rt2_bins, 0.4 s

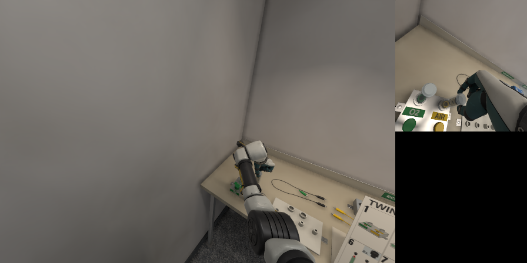R 689 -230 153, -1 1 -100, 68 -73 -1, 10, tips 4 28 123, 18 63 125, 7 45 70, -10 42 62, -21 40 57. Base. Camera 87 12 719, 86 12 -49, 14 -99 0

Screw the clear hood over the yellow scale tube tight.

0 128 128 128 128 128 128 211 125 110 132 126 146 132 128 128 128 128 128 128 128 128 128 128 128 128
